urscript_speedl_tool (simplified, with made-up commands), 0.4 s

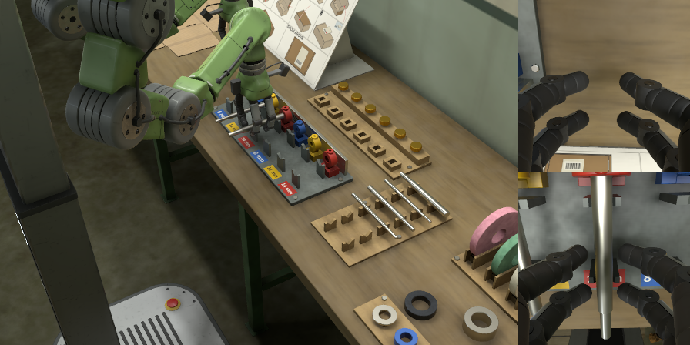R -49 948 1283, 0 100 0, 48 0 -88, 23, tips 18 -20 147, 18 19 147, -18 19 147, -18 -19 147. L -95 902 1547, 0 100 -1, -48 1 88, 24, tips 18 20 147, 18 -20 147, -18 -20 147, -18 20 146. Base. Camera 1001, -3 65 76, 100 4 0

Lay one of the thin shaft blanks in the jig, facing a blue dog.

right: speedl(in_tool([0.000, 0.000, -0.002, 0.00, 0.00, 0.00]), a=5)
right: rq_move(186)
right: set_thumb([0.000, 0.000, 0.000])
right: set_index([0.000, 0.000, 0.000])
right: set_middle([0.000, 0.000, 0.000])
right: set_ring([0.000, 0.000, 0.000])
left: speedl(in_tool([0.000, 0.000, 0.000, 0.00, 0.00, 0.00]), a=5)
left: rq_move(207)
left: set_thumb([0.000, 0.000, 0.000])
left: set_index([0.000, 0.000, 0.000])
left: set_middle([0.000, 0.000, 0.000])
left: set_ring([0.000, 0.000, 0.000])
set_base([0.000, 0.000, 0.000])
